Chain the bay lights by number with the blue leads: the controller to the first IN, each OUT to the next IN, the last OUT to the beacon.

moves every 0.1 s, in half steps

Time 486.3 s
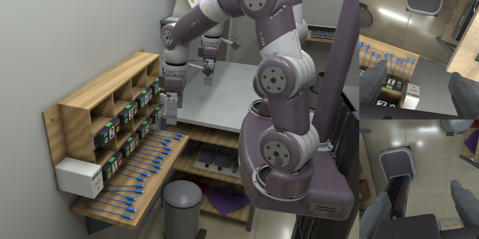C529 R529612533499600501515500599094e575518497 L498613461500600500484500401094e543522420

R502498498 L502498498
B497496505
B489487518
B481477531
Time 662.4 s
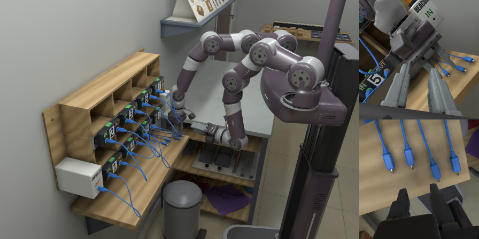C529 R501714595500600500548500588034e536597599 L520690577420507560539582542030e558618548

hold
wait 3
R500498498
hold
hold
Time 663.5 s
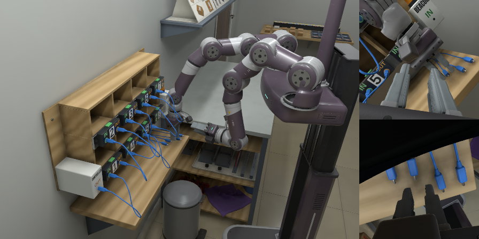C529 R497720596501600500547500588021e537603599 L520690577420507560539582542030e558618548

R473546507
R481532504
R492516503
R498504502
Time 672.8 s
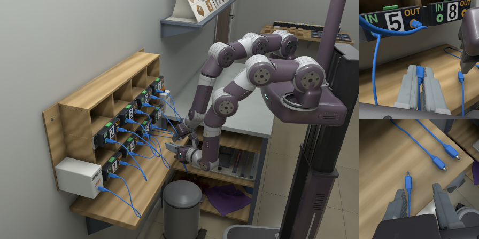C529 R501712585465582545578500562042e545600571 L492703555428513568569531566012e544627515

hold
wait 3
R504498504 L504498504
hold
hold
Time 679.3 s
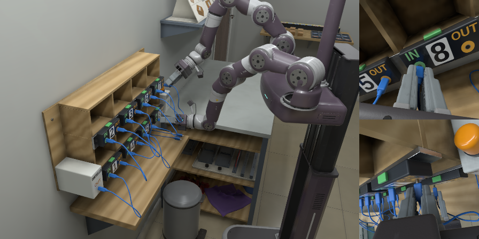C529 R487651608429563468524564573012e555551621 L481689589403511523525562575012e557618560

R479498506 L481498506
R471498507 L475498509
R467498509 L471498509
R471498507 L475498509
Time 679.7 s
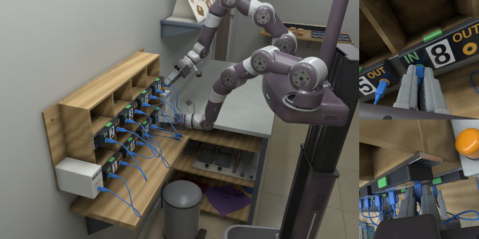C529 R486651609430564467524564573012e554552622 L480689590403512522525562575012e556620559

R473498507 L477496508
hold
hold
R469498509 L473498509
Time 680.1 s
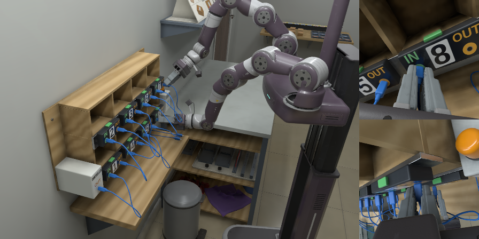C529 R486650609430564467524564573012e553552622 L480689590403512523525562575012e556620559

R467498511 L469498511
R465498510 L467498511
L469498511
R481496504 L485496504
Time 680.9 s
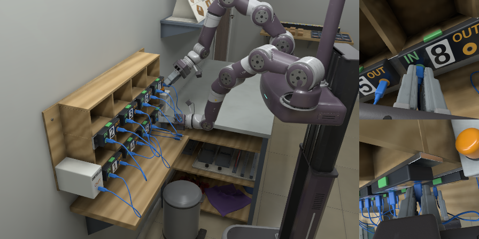C529 R486651608429563468524564573012e554551621 L480689590403512523525561575012e556619559

hold
R502496498500502502514 L504496498500500502518
hold
hold
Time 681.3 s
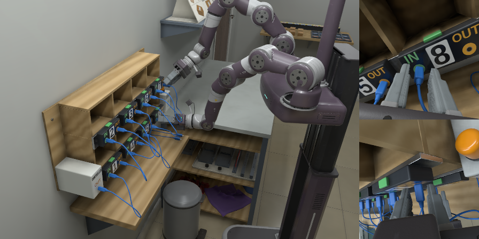C529 R486650609429562468524565572026e555551621 L480689590403511523525562575030e557619559

hold
R504498498 L504498496
R508492501 L519496494
R518484504502500500508 L539494488
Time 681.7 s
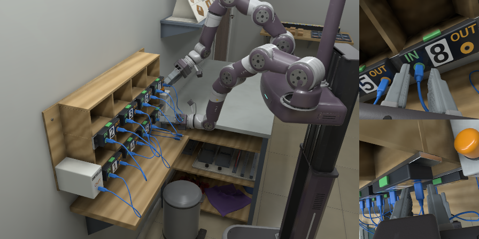C529 R487649609429562468524565572029e555550621 L483689589403511523525562575030e557618560

R535474512508502501500 L572488482498504502500
R550470521512502501500 L601484477494510503500
R554488526520502498500 L618486472489520509500
R552518526527502491500 L625492477485528512500
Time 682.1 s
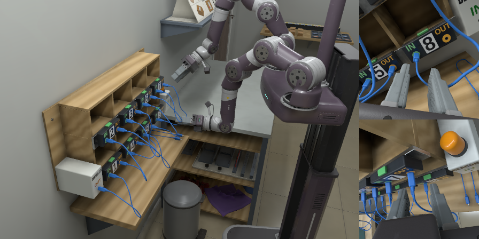C529 R496646614429566477526556579034e561544622 L504686585406509532530567568030e563612562

R548560521530500481500 L629510512483532512500
R544594521529500473500 L628524544483532512500
R542612523530498467500 L599520537480532514500
R542616521528498465500 L563508511483532512500
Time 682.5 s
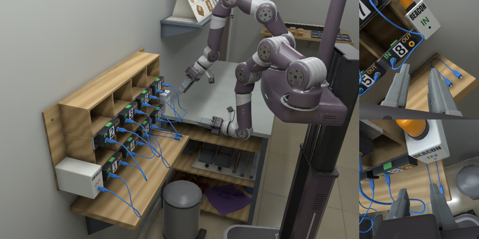C529 R505667619444582492533532589034e556551621 L527690591415508552537578550030e574617566

R535618512526496465500 L530500499487524509500
R525616507524496464500 L512498497493516507500
R520616504518494464500e441586488 Le482504496
R516614500510494465500
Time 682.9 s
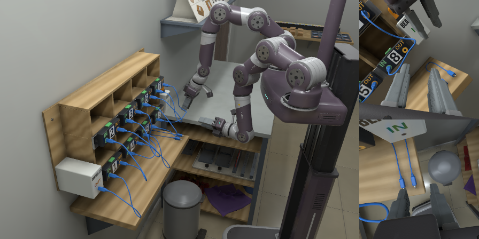C529 R510692621467594503535510593034e545568618 L530690590420507559539582542030e571618563

R511612491504492466500 L502498500500502500500
R504602478499492468500
R500576462497494470500
R495546451497496472500
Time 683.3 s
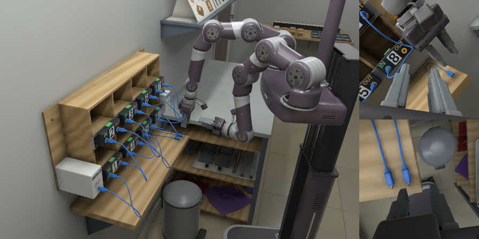C529 R510712616490600501532502595034e538587614 L530690591420508560539582542030e571618563

R494520459498498478500
R495504471498500486500
R500498486
hold
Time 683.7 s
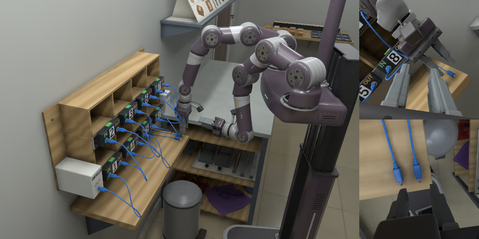C529 R509714611500600500532500595034e537592610 L530690590420507560539582542030e571618563

hold
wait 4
R502498498
hold
hold
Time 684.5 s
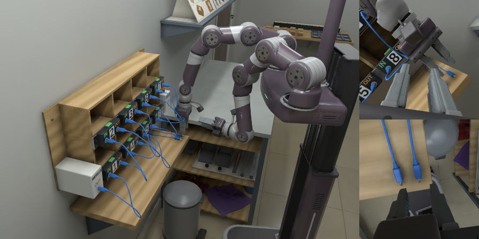C529 R509714611500600500532501595034e537592610 L530690591420507560539582542030e571618563

R502520498502500500487
R500542500
R500550500
R500546500500500500500
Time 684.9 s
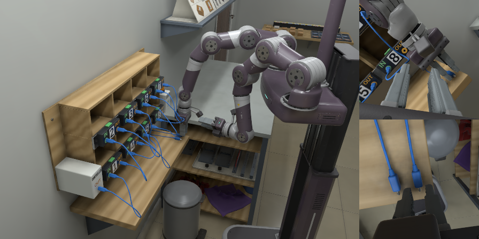C529 R509722611500600500532500595021e537600610 L530690591420507560539582542030e571618563

R502532498
R502516498
hold
hold
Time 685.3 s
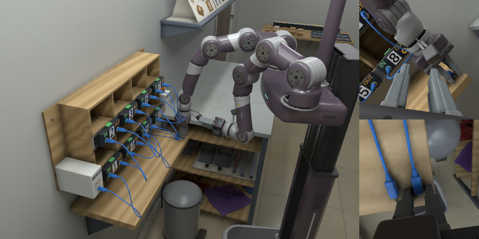C529 R509725611500600500532500595021e537604610 L530690591420507560539582542030e571618563

hold
R502500498500500500479
hold
hold
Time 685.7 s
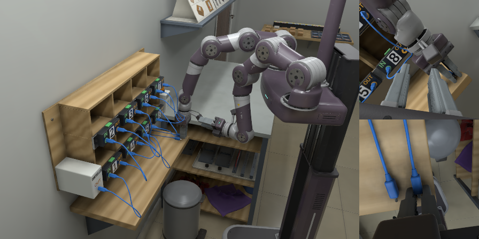C529 R509725611500600500532500595012e537604610 L530690591420507560539582542030e571618563

hold
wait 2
R502492498
R502478498500498500500 L500500498
R500456500502486504500
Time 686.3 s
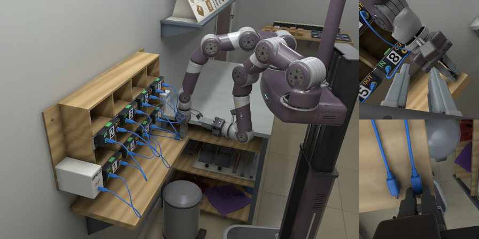C529 R509723611499600500530500595012e537602610 L529690591420507560539582542030e570618563

R502442502503470510500 L502498498
R501442506506446519500
R501450508507424527500
R501462506511410531500
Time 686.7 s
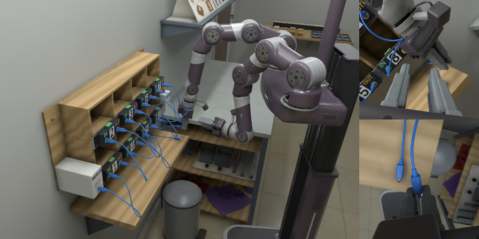C529 R508711612482598501485497599012e538589611 L530690590420507560539582542030e570618563

R499470506512406536500
R499474506510406539500 L502498498498498500500
R502474502505406545500 L502498500
R502472498507408549500 L499500506500500500500
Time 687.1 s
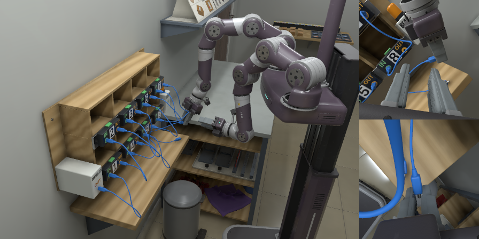C529 R508706614457589486429476566012e541586619 L529690591420508559539582542030e571617564

R502470498511412551500 L497502514
R502472498515416552500 L493506523
R504474498519418550500 L490508535
R504480498521418547500 L490510541
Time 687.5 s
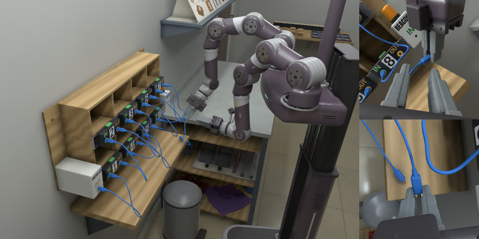C529 R509700614442573464419442510012e546589632 L527692597420507560539582542030e572619565

R504484496521420547500 L489510543
R503490494519426548500 L490510541
R503492492517434548500 L490510539
R503494492514452540500 L493506529
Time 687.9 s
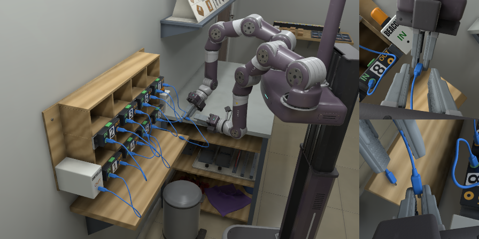C529 R509699613444560444450421465012e549595642 L525694606420507559539582542030e574621568

R503496494509470527500 L496504516
Re518514498 L499500506
R502498496502496504500
hold
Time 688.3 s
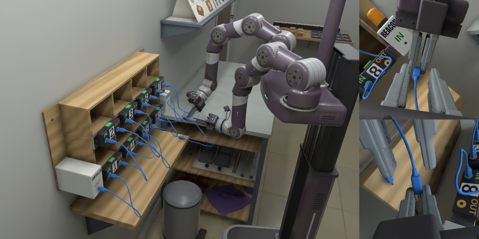C529 R509699613444557440461418458012e552598642 L524695608420508560539582542030e574622569

hold
hold
hold
hold
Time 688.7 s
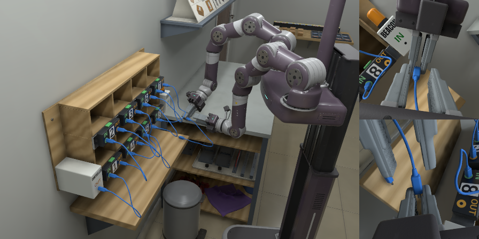C529 R509699613444557440461418458012e552598642 L524695608420508560539582542030e574622569

L486504500
L470510503500500500492
L459514504
R500498498 L463512504
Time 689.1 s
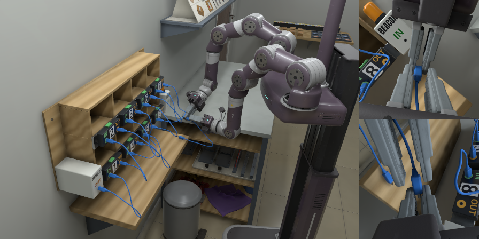C529 R509699613444557440461418458012e552597642 L517697609420508559539582542022e571624567

L478506502
L492500501
hold
hold
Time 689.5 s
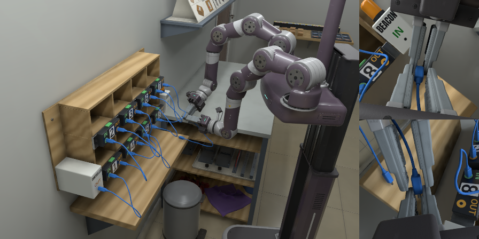C529 R509698613444557440461418458012e552597642 L515698610420508560539582542022e569625565

L502498498500498500478
hold
hold
hold
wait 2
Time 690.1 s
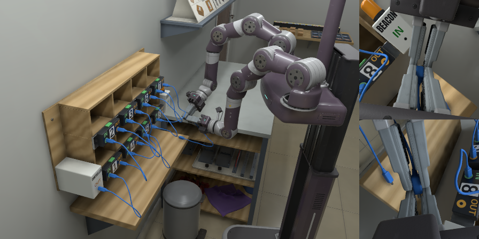C529 R509699613444557440461418458012e552597642 L515698610420508559539582542012e570625566

R502498498500500500516
hold
hold
hold
R502494504500502500500
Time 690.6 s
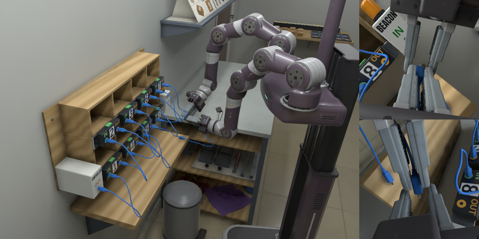C529 R509699613444557440461418458028e552597642 L515698610420508559539582542012e570625566

R500488516502504502500
R501484528504510500500 L499500490504502498500
R502486538503520490500 L493500475509502493500
R503492543497542475500 L481502452516502486500
